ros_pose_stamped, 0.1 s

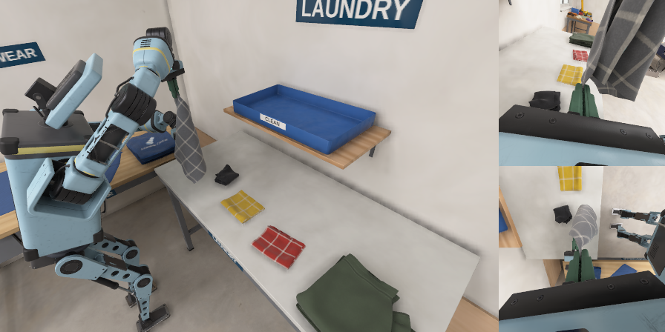R 497 -109 523, 6 3 -100, -97 -23 -6, 2. L 546 -46 240, 3 -94 -34, -100 -3 0, 2. Base. Camera 138 -1071 860, 48 65 -59, 78 -62 -6
right_pose: {position: {x: 0.4968, y: -0.1090, z: 0.5231}, orientation: {x: -0.783, y: 0.621, z: -0.013, w: 0.030}}
right_gripper: {position: 0.0020}
left_pose: {position: {x: 0.5462, y: -0.0463, z: 0.2400}, orientation: {x: 0.588, y: -0.569, z: 0.412, w: 0.401}}
left_gripper: {position: 0.0019}
base: {forward: 0.0000, left: 0.0000, turn_left: 0.000}

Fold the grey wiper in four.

right_pose: {position: {x: 0.4969, y: -0.1090, z: 0.5172}, orientation: {x: -0.825, y: 0.564, z: -0.019, w: 0.026}}
right_gripper: {position: 0.0026}
left_pose: {position: {x: 0.5437, y: -0.0288, z: 0.2440}, orientation: {x: 0.600, y: -0.581, z: 0.392, w: 0.385}}
left_gripper: {position: 0.0003}
